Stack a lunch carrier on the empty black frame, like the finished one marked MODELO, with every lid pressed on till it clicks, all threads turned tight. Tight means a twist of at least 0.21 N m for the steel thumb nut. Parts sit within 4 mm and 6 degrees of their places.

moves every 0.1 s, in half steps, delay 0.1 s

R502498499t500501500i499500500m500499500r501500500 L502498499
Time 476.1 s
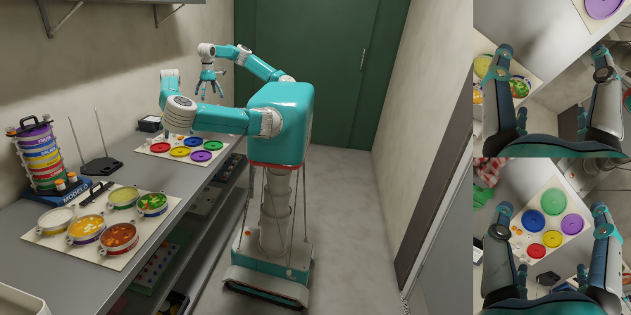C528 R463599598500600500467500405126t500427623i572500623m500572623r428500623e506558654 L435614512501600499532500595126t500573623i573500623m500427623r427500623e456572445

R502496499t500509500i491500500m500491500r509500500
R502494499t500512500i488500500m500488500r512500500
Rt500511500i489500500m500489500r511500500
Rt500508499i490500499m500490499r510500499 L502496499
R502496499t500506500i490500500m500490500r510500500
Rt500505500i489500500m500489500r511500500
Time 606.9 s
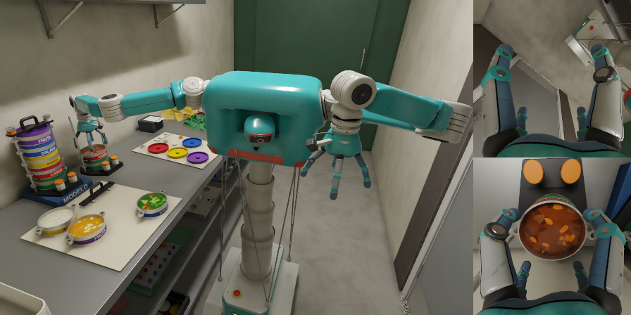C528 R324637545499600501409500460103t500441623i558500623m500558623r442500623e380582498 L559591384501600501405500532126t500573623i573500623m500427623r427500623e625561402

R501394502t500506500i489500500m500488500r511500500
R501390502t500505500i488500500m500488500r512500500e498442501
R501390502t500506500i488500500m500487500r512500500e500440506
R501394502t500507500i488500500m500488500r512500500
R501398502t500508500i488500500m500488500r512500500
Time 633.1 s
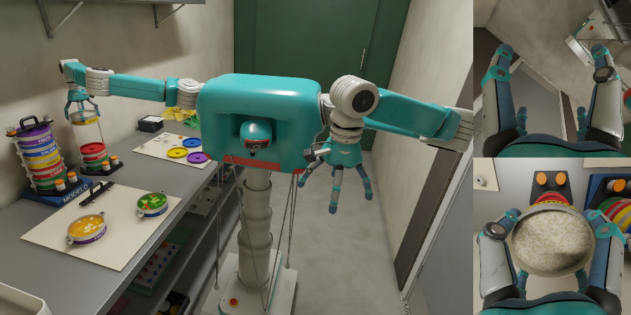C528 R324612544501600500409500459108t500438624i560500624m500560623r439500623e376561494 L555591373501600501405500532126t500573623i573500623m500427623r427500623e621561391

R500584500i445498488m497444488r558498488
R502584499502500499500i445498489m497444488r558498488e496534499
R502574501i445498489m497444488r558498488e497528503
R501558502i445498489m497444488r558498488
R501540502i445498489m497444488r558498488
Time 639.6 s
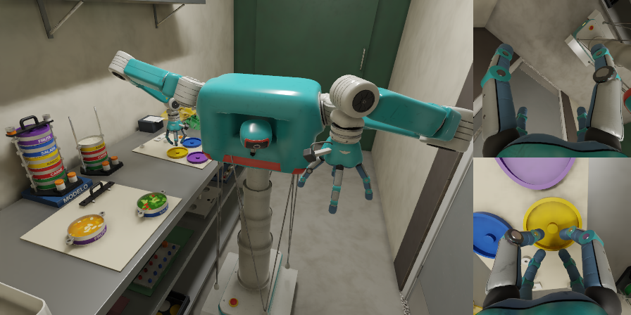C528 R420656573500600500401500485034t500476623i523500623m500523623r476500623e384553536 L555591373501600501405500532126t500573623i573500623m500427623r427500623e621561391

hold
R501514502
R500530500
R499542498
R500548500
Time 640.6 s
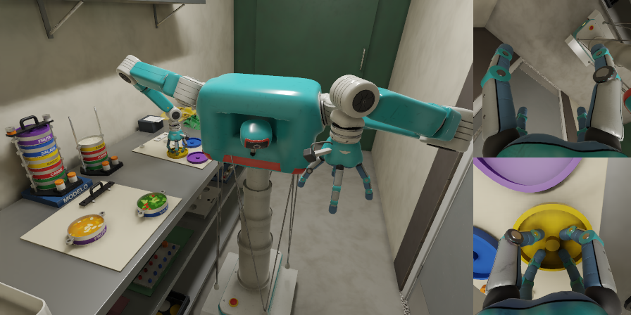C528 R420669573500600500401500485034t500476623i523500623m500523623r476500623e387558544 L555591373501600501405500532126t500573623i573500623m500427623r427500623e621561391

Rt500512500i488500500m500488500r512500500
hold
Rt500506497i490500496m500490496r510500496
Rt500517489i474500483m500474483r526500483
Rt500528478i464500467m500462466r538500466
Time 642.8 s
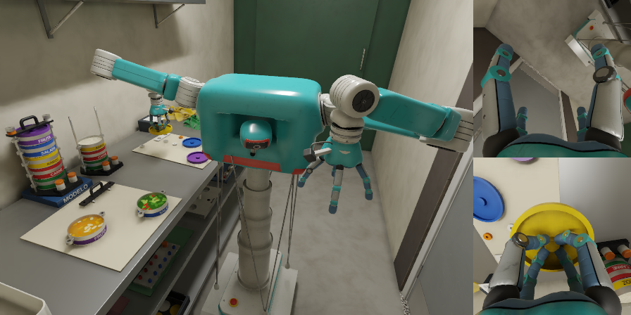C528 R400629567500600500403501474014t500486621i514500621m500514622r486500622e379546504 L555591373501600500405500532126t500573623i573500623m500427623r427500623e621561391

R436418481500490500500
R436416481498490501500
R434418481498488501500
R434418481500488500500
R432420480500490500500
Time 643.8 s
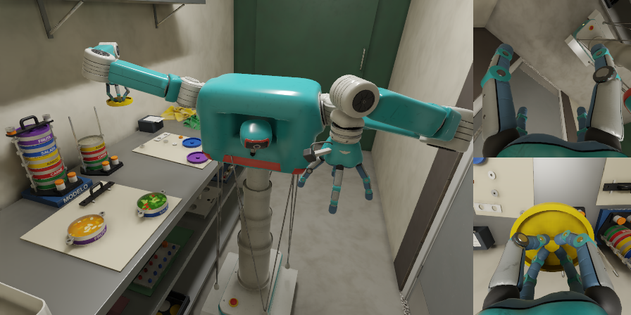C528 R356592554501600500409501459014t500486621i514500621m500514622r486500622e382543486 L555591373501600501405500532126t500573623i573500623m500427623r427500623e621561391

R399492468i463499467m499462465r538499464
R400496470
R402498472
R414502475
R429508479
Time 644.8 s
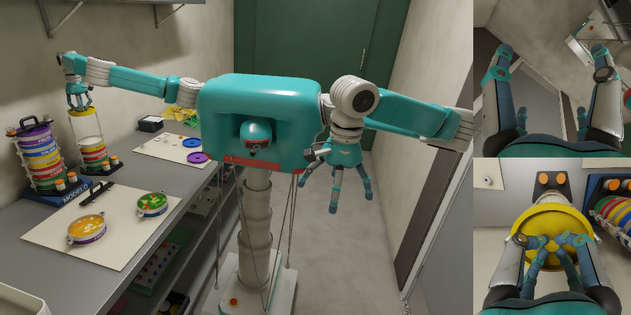C528 R324608545500600501409500459014t500486621i514500621m500514622r486500622e377552495 L555591373501600501405500532126t500573623i573500623m500427623r427500623e621561391

R501600502i463499467m499462465r538499464e495532495
R501594502i463499467m499462465r538499464e491532505
R501580502i463499467m499462465r538499464e491532507
R501558502i463498467m499462465r538499464e495522505
R502536499i463498467m499462465r538499464
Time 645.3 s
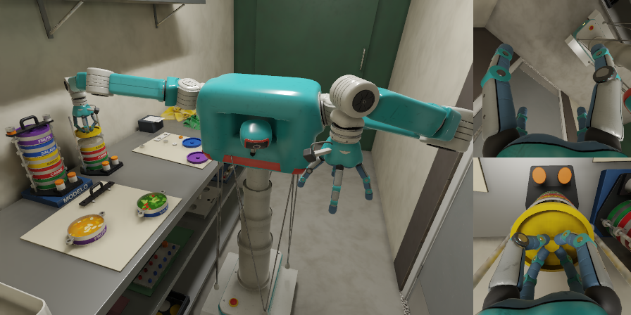C528 R324630545500600501409500458014t500486621i514500621m500514621r486500622e376560496 L555591373501600501405500532126t500573623i573500623m500427623r427500623e621561391

R502516499i463498467m499462465r538499464
Ri463498467m499462464r538498464
Ri463498467m499462465r538498464
Ri463498467m499462465r538498464
R501498502i463498467m499462465r538498464
R501504502i463498468m499462465r538498464
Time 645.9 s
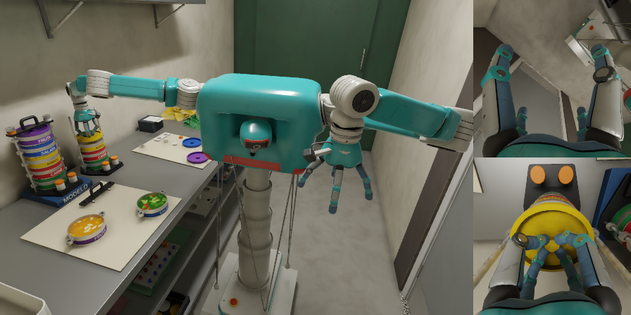C528 R324632545500600501409500458014t500486621i514500621m500514621r486500622e376561496 L555591373501600501405500532126t500573623i573500623m500427623r427500623e621561391

R501512502i463498468m499462465r538498464
R500514500i463498468m499462465r538498464
R500514500i463498468m499462465r538498464
R500516500i463498467m499462465r538498464
R501518502i463498468m499462465r538498464
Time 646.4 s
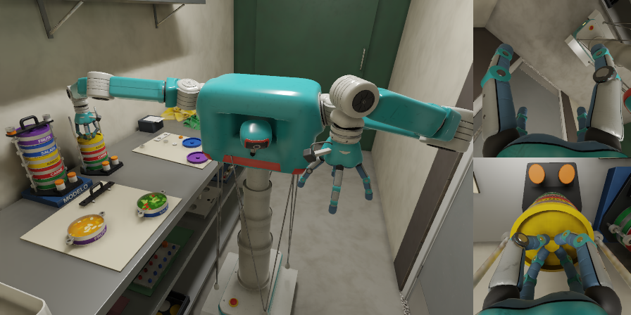C528 R324636545500600501409500458014t500486621i514500621m500514621r486500621e375564496 L555591373500600501405500532126t500573623i573500623m500427623r427500623e620561391

R502522501i463498467m499462465r538498464
R501530502500500500500i462500465m500462464
R500530500
hold
R500516500
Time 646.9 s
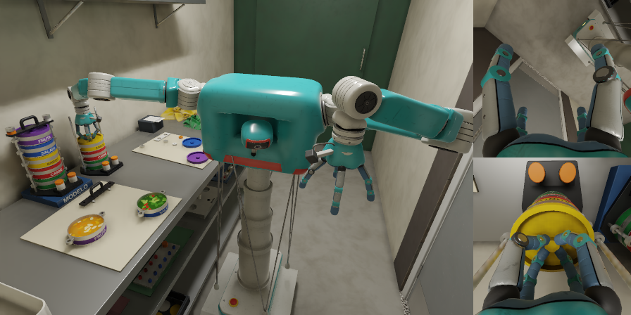C528 R324636545499600502409500458014t500487621i513500621m500514621r486500621e375564496 L556592373500600501405500532126t500573623i573500623m500427623r427500623e621561391

R500504500
R500494500
R502486501
R502484501
hold
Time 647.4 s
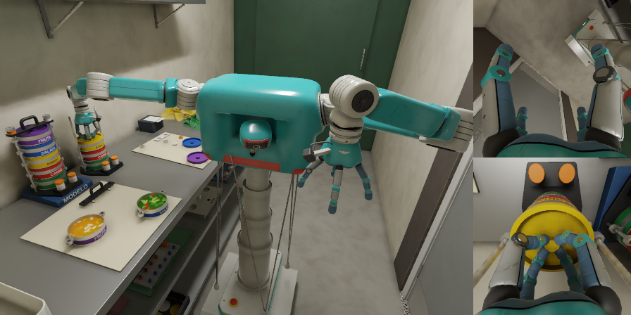C528 R324635544500600501409500458014t500486621i513500621m500514621r486500621e375563495 L555591373501600501405500532126t500573623i573500623m500427623r427500623e620561391

hold
hold
R501502502
R501508502t500522485i469500476m500468476r532500476
Rt500508496i488500494m500487494r513500494
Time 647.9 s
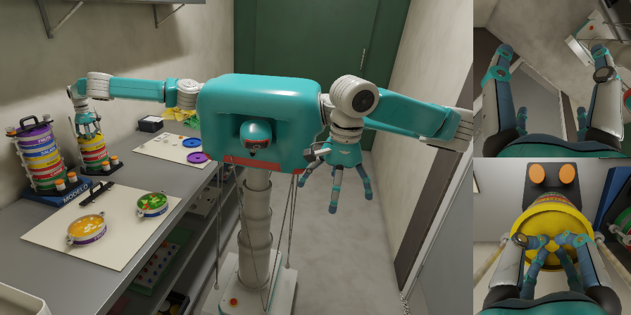C528 R324636545500600501409500458014t500486621i514500621m500514621r486500621e375564496 L555591373501600501405500532126t500573623i573500623m500427623r427500623e620561391

Rt500499500i501500500m500501500r499500500
Rt500498500i502500500m500502500r498500500
Rt500497500i502500500m500503500r497500500
Rt500497500i503500500m500503500r497500500
Rt500491500i510500500m500510500r491500500
Rt500491501i512500501m500512501r489500501
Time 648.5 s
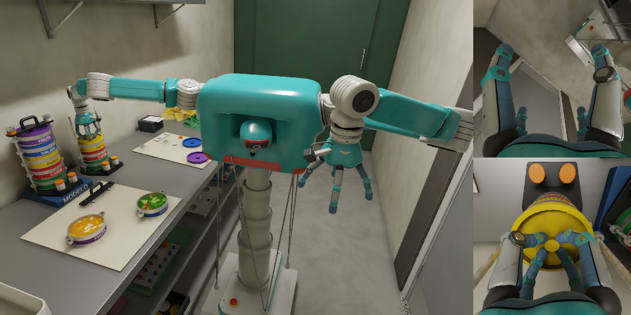C528 R324636545499600501409500458024t500481622i518500622m500519622r481500622e375564496 L555591373501600501405500532126t500573623i573500623m500427623r427500623e621561391

Rt500492501i509500501m500508501r492500501
Rt500494501r495500501
Rt500495502i504500502m500502501r497500501
R500496500m500502501
R500488500t500496502i504500502m500502501
R502470499t500488503i512500503m500511503r489500503
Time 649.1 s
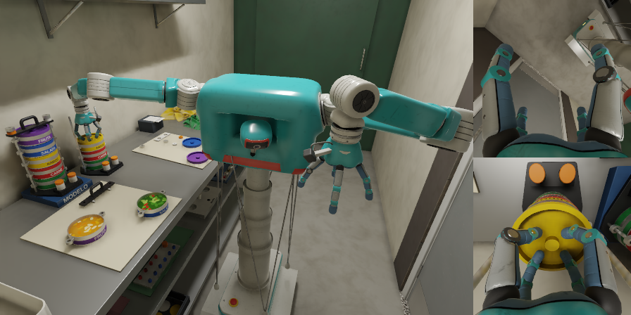C528 R324635545499600501409500458043t500471624i528500624m500527623r473500623e375563495 L555591373501600501405500532126t500573623i573500623m500427623r427500623e620561391

R502448501t500471503i530500503m500530504r470500504
R501424502t500464500i541500499m500542500r458500500e507464496
R501408502t500468497i535500497m500536497r464500497e508460498
R501400502t500481496e508462500
R501398502e511462501
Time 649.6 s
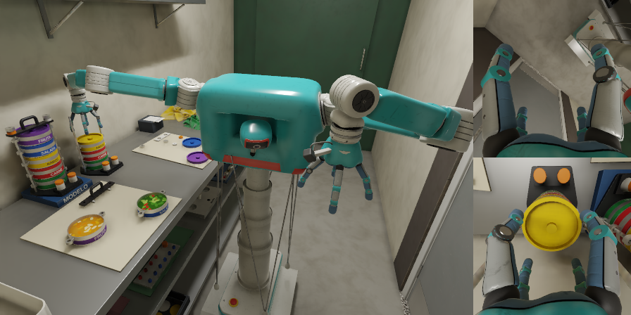C528 R324617545499600501409500459121t500433625i567500625m500567625r433500625e377554494 L555591373501600501405500532126t500573623i573500623m500427623r427500623e620561391

R501404502
R501416502
R499438502
R501460502
R501480502
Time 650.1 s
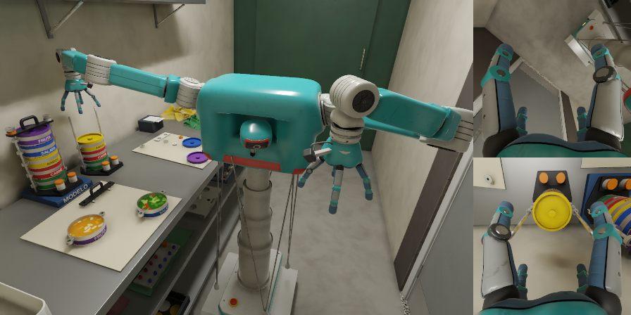C528 R324596545500600501409500459126t500427623i572500623m500572623r428500623e379548496 L555591373501600501405500532126t500573623i573500623m500427623r427500623e620561391

hold
hold
hold
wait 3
R501500502
hold
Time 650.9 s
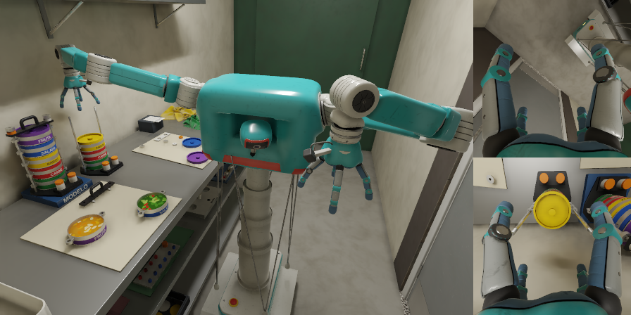C528 R324595545500600501409500459126t500427623i572500623m500572623r428500623e379548496 L555591373501600501405500532126t500573623i573500623m500427623r427500623e620561391

hold
hold
B498500500
B490500500
B480500500
R502498508500500500500 B470500500
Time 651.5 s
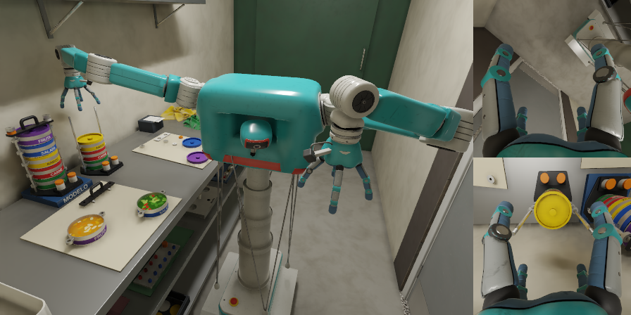C528 R325595547500600501409500459126t500427623i572500623m500572623r428500623e380548501 L556592375501600501405500532126t500573623i573500623m500427623r427500623e622561395

R502498508 B460500500
B452500499
B445500499
B439500499
B435500499
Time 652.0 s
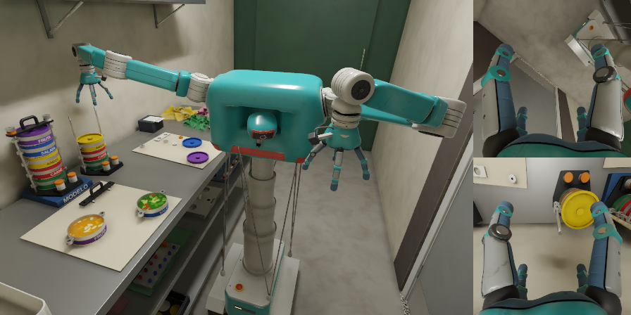C528 R334595574500600502409500459126t500427623i572500623m500572623r428500623e389548526 L565592403501600501405500532126t500573623i573500623m500427623r427500623e631561421

B434500499
B433500498
B435500498
B439500498
B444500498
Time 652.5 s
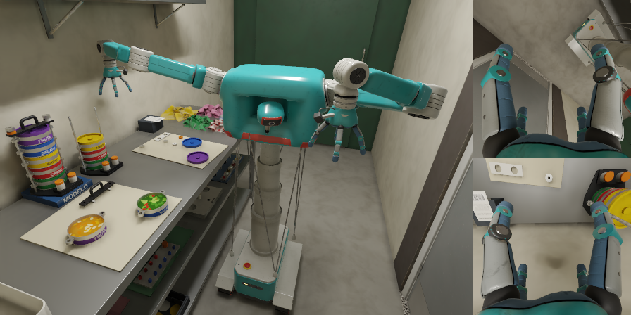C528 R346595609500600501409500459126t500427623i572500623m500572623r428500623e400548560 L577591436501600500405500532126t500573623i573500623m500427623r427500623e642561454

B452501498
B461501498
B470500501
B480500502
hold
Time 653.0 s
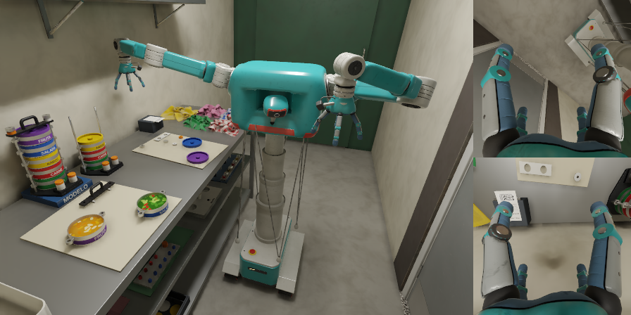C528 R352595628500600501409500459126t500427623i572500623m500572623r428500623e407548579 L582591454501600500406500533126t500573623i573500623m500427623r427500623e648561472

hold
R498498494
hold
hold
hold
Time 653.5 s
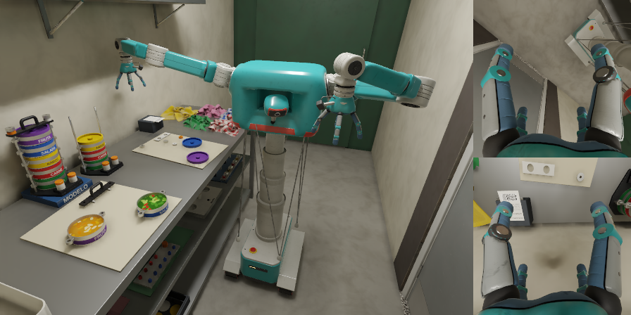C528 R353595628500600501409500459126t500427623i572500623m500572623r428500623e407548579 L583591455501600501405500533126t500573623i573500623m500427623r427500623e648561472

R500498500
hold
hold
hold
R508498485
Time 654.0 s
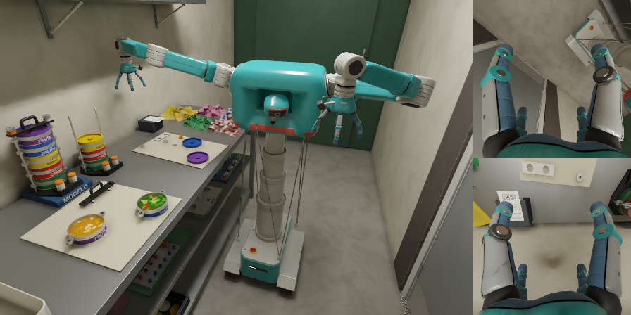C528 R352595628500600501409500459126t500427623i572500623m500572623r428500623e407548579 L583591455501600500405500532126t500573623i573500623m500427623r427500623e648561472

R514498463
R522496440
R530498423
R537498410
R539498404
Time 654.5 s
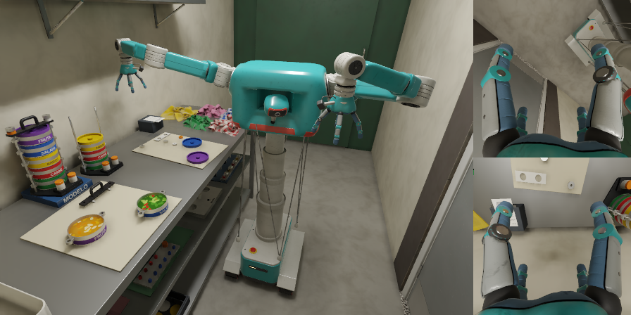C528 R358595613499600501409500459126t500427623i572500623m500572623r428500623e412547559 L583591455501600500405500532126t500573623i573500623m500427623r427500623e648561472

R540500401
R538502402e551500415
R539508404e555500422
R540514405
R540520405
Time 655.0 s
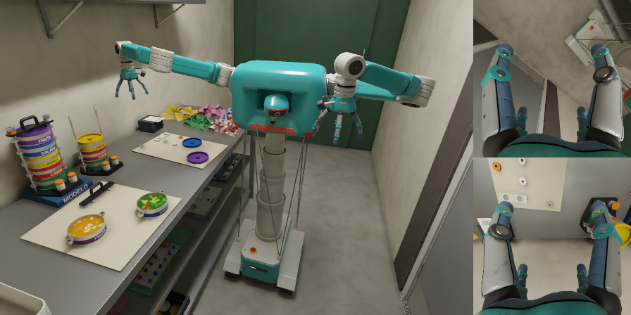C528 R369597583499600502409500459126t500427623i572500623m500572623r428500623e426548536 L583591455501600501405500532126t500573623i573500623m500427623r427500623e648561472

R537526404
R536534407
R537538410
R537538410
R537538410
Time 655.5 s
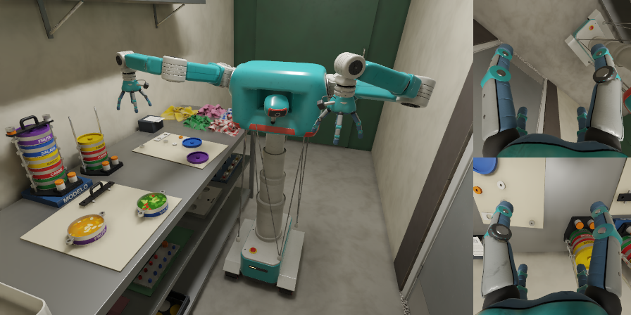C528 R378606559499600502409500459126t500427623i572500623m500572623r428500623e443555520 L583591455501600501405500532126t500573623i573500623m500427623r427500623e648561472

R537540410
R537540410498498499500e558520471
R537540410
R535538411
R535538411
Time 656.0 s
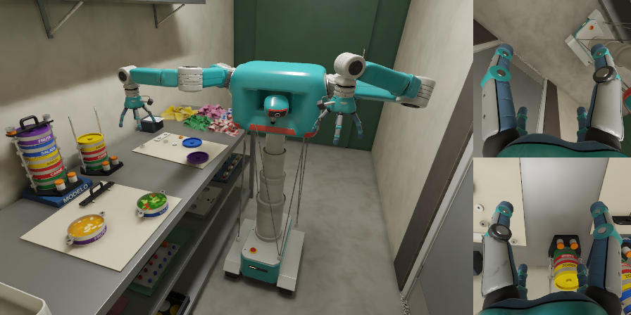C528 R389618532500600501409500458126t500427623i572500623m500572623r428500623e459563511 L583591455501600501405500532126t500573623i573500623m500427623r427500623e648562472

R536540409
R537540410
R537540410
R537538410e536520494
R537540410500498500500e528518496
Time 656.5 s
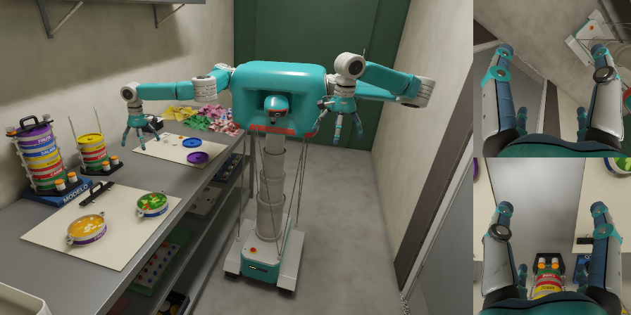C528 R397629509499600501409500458126t500427623i572500623m500572623r428500623e471570508 L583591455501600501405500532126t500573623i573500623m500427623r427500623e648561472

R537540410
R537542412
R535540411
R535538411
R537536410
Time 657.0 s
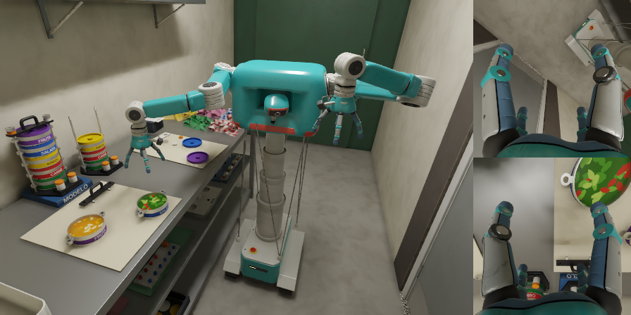C528 R408642481499600502410500457126t500427623i572500623m500572623r428500623e475577508 L583592455501600501405500532126t500573623i573500623m500427623r427500623e648561472

R535538413
R531536418
R528530430
R521520448
R515512466498498499500
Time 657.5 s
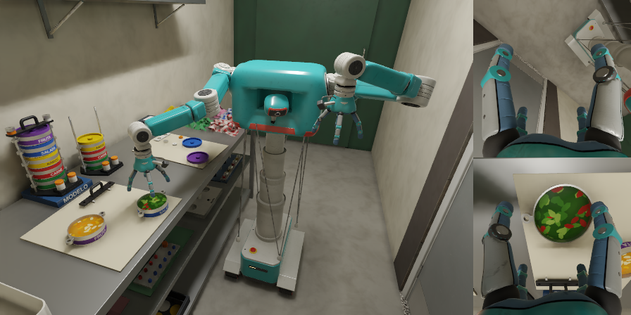C528 R415651461499600502410500457126t500427623i572500623m500572623r428500623e467584510 L583591455501600501405500532126t500573623i573500623m500427623r427500623e648561472

R508504485
hold
R500496500
hold
hold
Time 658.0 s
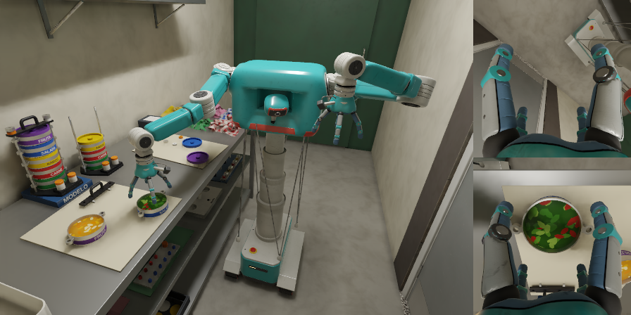C528 R416652458499600501410500457126t500427623i572500623m500572623r428500623e465585510 L583591455501600501405500532126t500573623i573500623m500427623r427500623e648561472

hold
hold
R501496502
R499494502
hold
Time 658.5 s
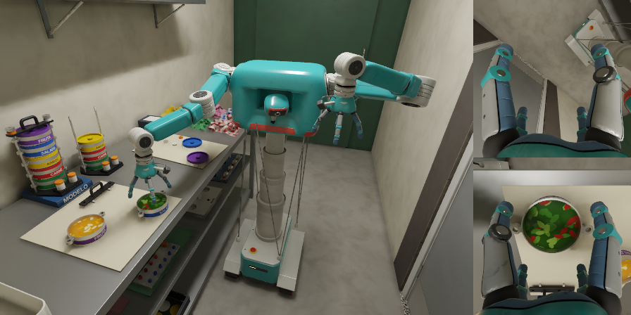C528 R416652458499600501410500456126t500427623i572500623m500572623r428500623e465585510 L583591455501600501405500532126t500573623i573500623m500427623r427500623e648561472

hold
hold
R501510502
R501524504
R499536504
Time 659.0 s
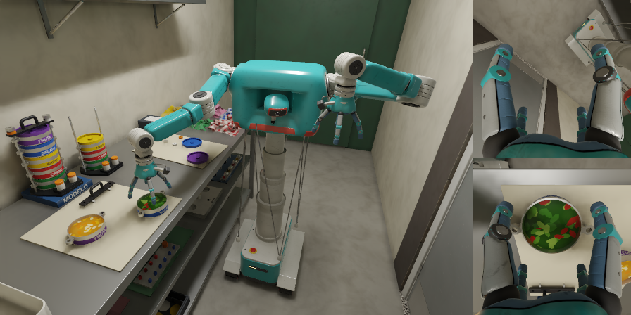C528 R416655459499600501410500457126t500427623i572500623m500572623r428500623e464586511 L583591455501600501405500532126t500573623i573500623m500427623r427500623e648561472

R499542502
R501542502
R501538502
R501530502
R501522502
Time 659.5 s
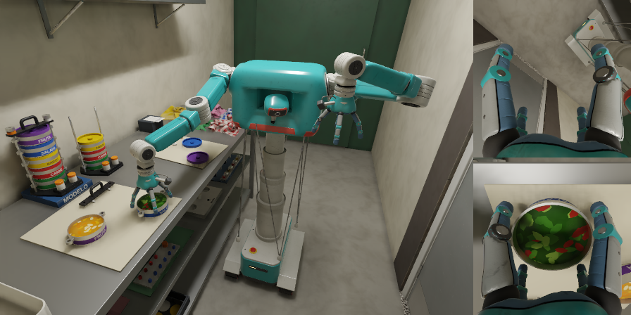C528 R416666459499600501410500456126t500427623i572500623m500572623r428500623e459593514 L583591455501600501405500532126t500573623i573500623m500427623r427500623e648561472

R501510502
R501500502
hold
Rt500504500i496500500m500496500r504500500
Rt500512500i488500500m500488500r512500500
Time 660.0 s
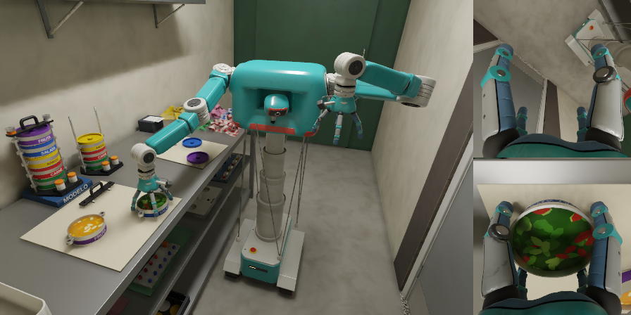C528 R416667459499600501410500456126t500428623i572500624m500571623r428500623e458594514 L583591455501600501405500532126t500573623i573500623m500427623r427500623e648561472

hold
Rt500510499i490500499m500490499r510500499
Rt500508501i494500501m500494501r506500501
Rt500516503i471500502m500471502r528500502
Rt500531501i450500495m500450495r549500495
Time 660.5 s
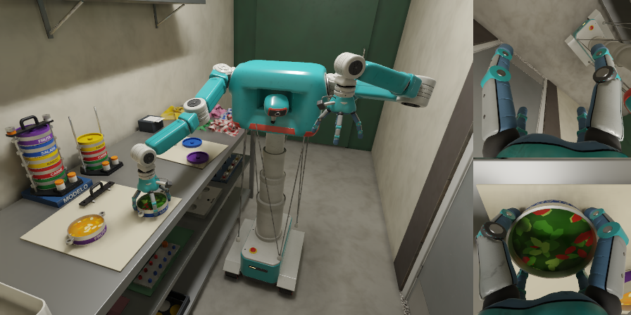C528 R416668459499600501410500456110t500438623i562500623m500562623r439500623e458594514 L583591455501600501405500532126t500573623i573500623m500427623r427500623e648561472

Rt500537499i443500490m500443490r555500490
Ri444500490r554500490
hold
Ri444500490
hold
hold
